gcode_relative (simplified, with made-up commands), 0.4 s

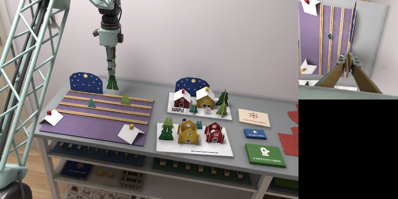R 922 -18 180, 1 0 -100, 100 2 1, 1. Camera -255 -398 857, 81 12 -57, 18 -98 5

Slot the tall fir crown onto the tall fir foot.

G91 G1 X-41.7 Y-50.8 Z44.5 A0.1 B-0.4 C-12.2 S0.0
